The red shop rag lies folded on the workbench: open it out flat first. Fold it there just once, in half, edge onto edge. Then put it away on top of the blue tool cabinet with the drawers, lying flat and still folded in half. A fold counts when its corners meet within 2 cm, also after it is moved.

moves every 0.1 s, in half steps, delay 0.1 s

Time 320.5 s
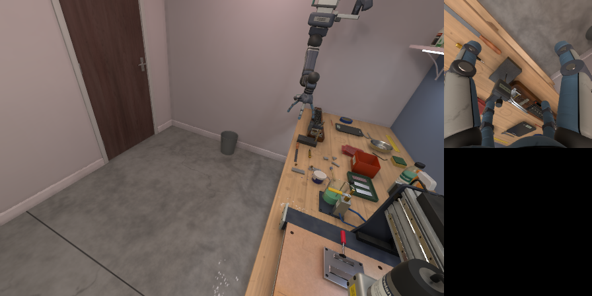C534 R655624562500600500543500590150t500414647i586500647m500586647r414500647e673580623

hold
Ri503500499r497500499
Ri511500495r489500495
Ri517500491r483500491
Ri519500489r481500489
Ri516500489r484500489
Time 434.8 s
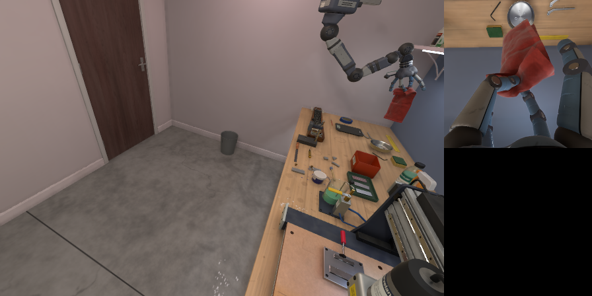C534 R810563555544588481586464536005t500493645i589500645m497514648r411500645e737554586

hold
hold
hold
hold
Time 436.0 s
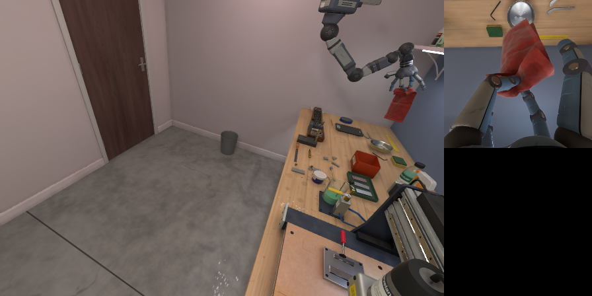C534 R810563554545587481586464536005t500493645i589500645m497514648r411500645e737554585

E356479
E342477
E333475
E330475
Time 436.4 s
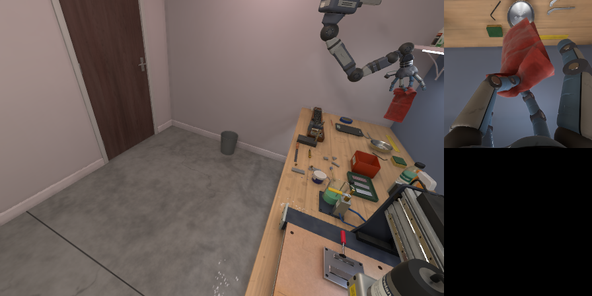C534 R810563554545587481586464536005t500493645i589500645m497514648r411500645e737554585

E334476
E344477
E359479
E379482
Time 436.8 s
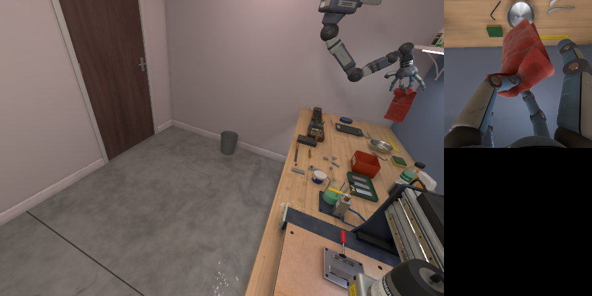C534 R810563554545587481586464536005t500493645i589500645m497514648r411500645e737554585

E403486
E431490
E460494
hold
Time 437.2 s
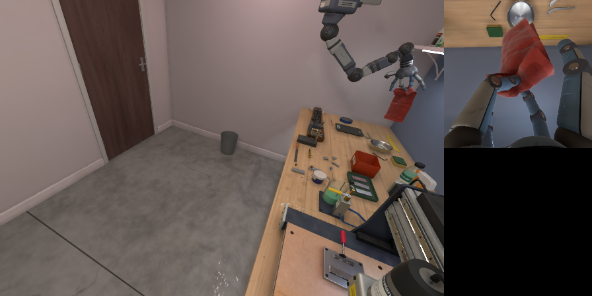C534 R810563554545587481586464536005t500493645i589500645m497514648r411500645e737554585

hold
hold
hold
hold
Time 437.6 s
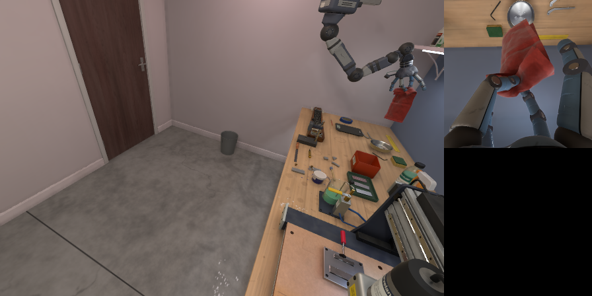C534 R810563554545587481586464536005t500493645i589500645m497514648r411500645e737554585

hold
hold
hold
hold
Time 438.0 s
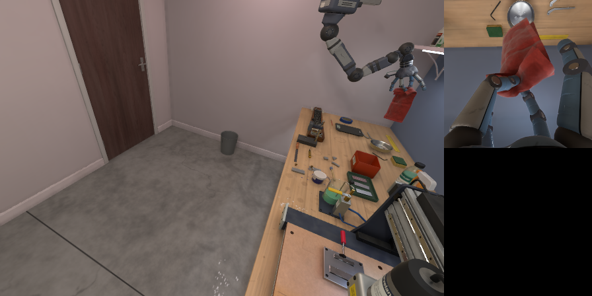C534 R810563554545587481586464536005t500493645i589500645m497514648r411500645e737554585

hold
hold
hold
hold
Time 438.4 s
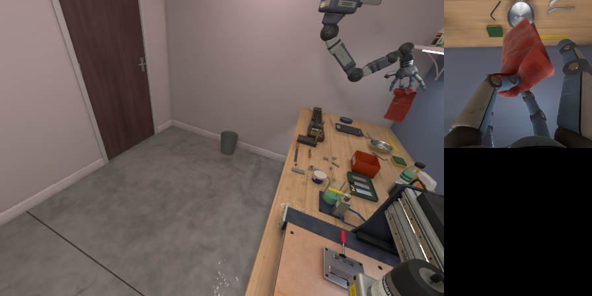C534 R810563554545587481586464536005t500493645i589500645m497514648r411500645e737554585

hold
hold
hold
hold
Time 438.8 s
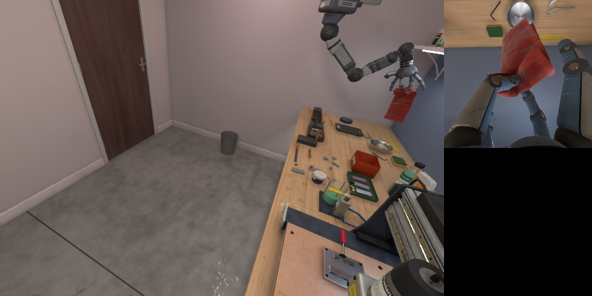C534 R810563554545587481586464536005t500493645i589500645m497514648r411500645e737554585

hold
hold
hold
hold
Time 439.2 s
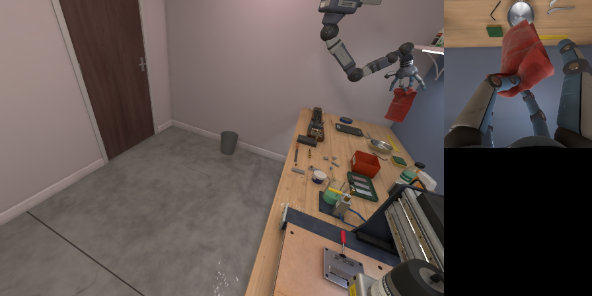C534 R810563554545587481586464536005t500493645i589500645m497514648r411500645e737554585

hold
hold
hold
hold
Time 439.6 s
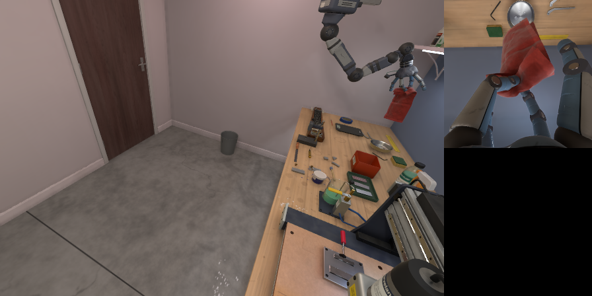C534 R810563554545587481586464536005t500493645i589500645m497514648r411500645e737554585

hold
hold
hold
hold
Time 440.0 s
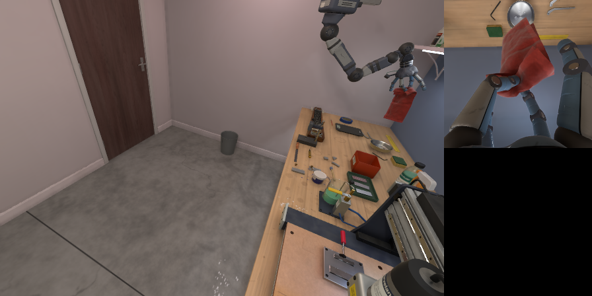C534 R810563554545587481586464536005t500493645i589500645m497514648r411500645e737554585

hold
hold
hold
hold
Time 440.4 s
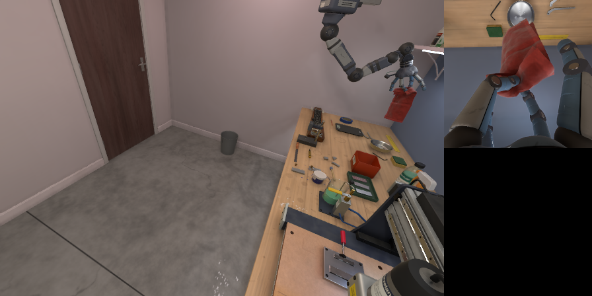C534 R810563554545587481586464536005t500493645i589500645m497514648r411500645e737554585

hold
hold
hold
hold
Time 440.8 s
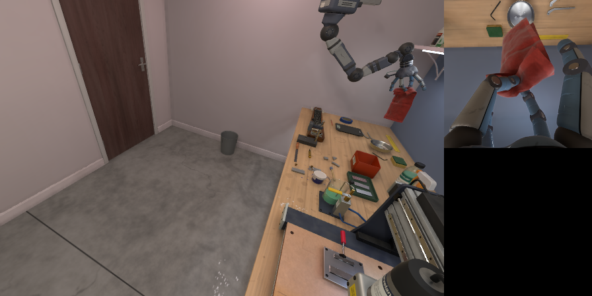C534 R810563554545587481586464536005t500493645i589500645m497514648r411500645e737554585

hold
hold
B498499499
B495497498
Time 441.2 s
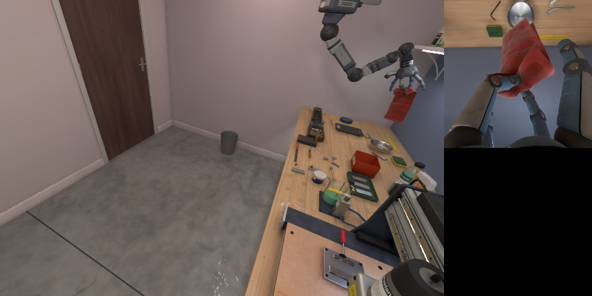C534 R810563554545587481586464536005t500493645i589500645m497514648r411500645e737554585

B490494496
B485490494
B481487493
B477485491
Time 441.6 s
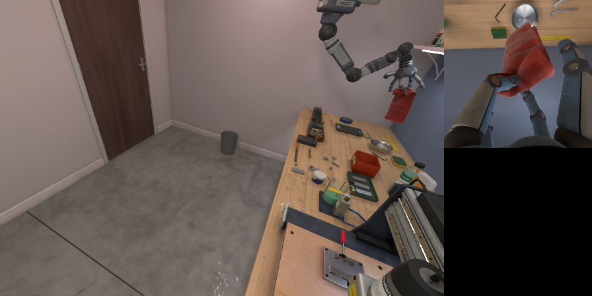C534 R804563549544587480587464535005t500493645i589500645m497514648r411500645e733554582

B472483489
B468480487
B465478486
B461476485
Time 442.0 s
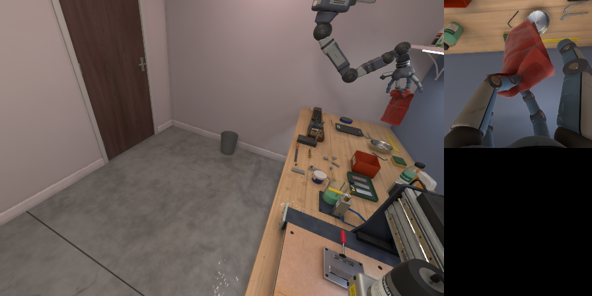C534 R789563537543588479588464532005t500493645i589500645m497514648r411500645e720554573

B457474484
B454472482
B452470481
B449468480
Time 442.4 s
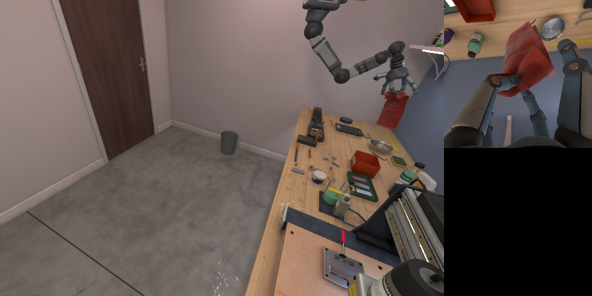C534 R765563520542588476589464527006t500493645i589500645m497514648r411500645e699554560

B446467479
B444466478
B442464477
B441463477
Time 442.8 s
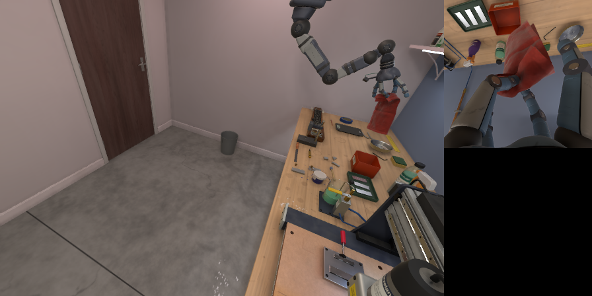C534 R734563500541588474591464521006t500493645i589500645m498514648r411500645e672554544

B440463476
B439463476
B438462476
B438462476
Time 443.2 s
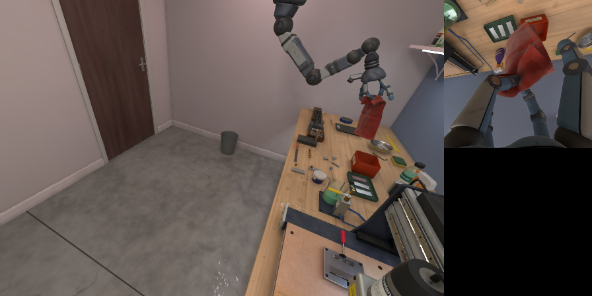C534 R698563480539588471592464514006t500493645i589500645m498514648r411500645e640554529

B438463476
B439463476
B440463476
B441464477
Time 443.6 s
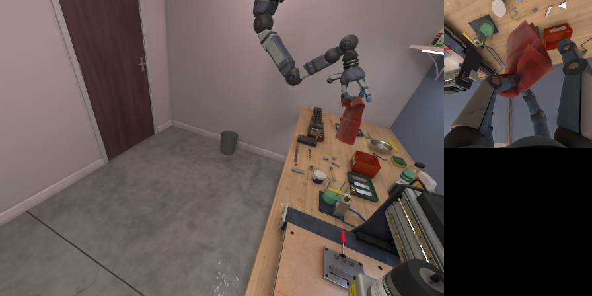C534 R660563462536588468593464507006t500493646i589500645m499514648r411500645e605554516

B442465478
B444466478
B447467479
B450468480
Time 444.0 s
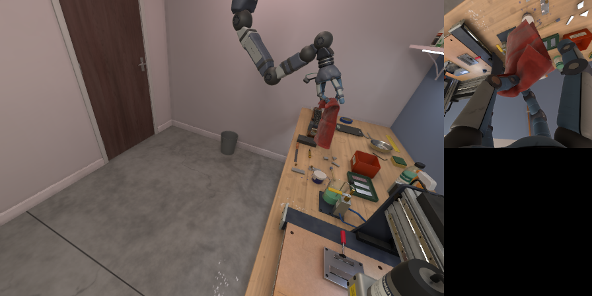C534 R624563449534588466593464501006t500492646i589500645m499514648r411500645e573554506

B452470481
B455472482
B458474484
B462476485
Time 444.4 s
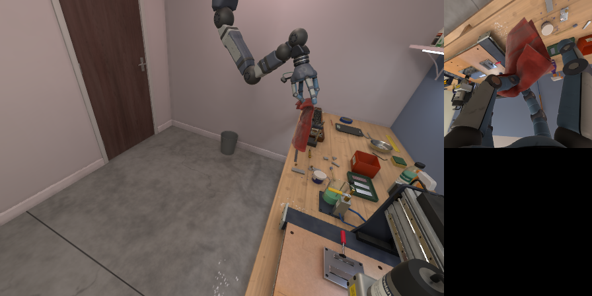C534 R594563440532587464593464495006t500492646i589500645m500514648r411500645e545554499

B465479486
B469481488
B473483490
B478485491
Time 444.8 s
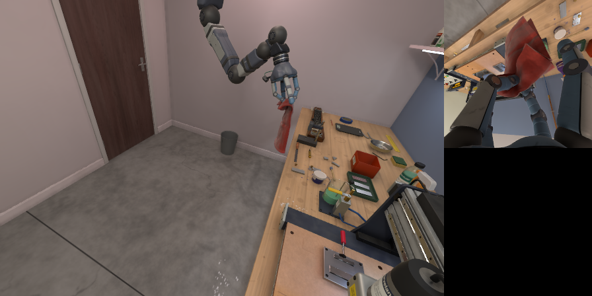C534 R572563434530587462593464492006t500492646i589500645m500514648r411500645e524554496

B482488493
B486492495
B491495496
B495497498
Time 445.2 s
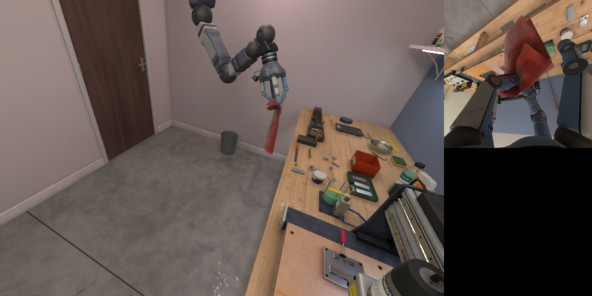C534 R560563432530587462593464490006t500492646i589500645m500514648r411500645e513554494

B499498499
B500497500
B499494499
B498490498
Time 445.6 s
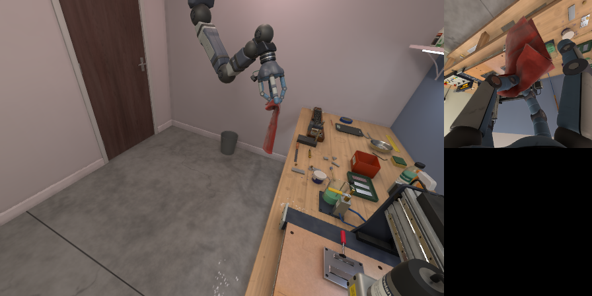C534 R559563431530587462593464490006t500492646i589500645m500514648r411500645e511554494

B497486497
B496483497
B496480496
B495477496
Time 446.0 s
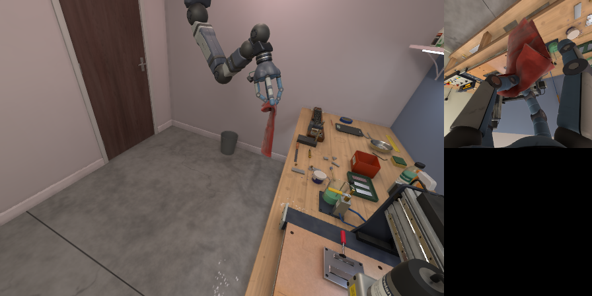C534 R554563425529587461593464489006t500492646i589500645m500514648r411500645e507554489

B495474495
B494471494
B493468494
B493466493
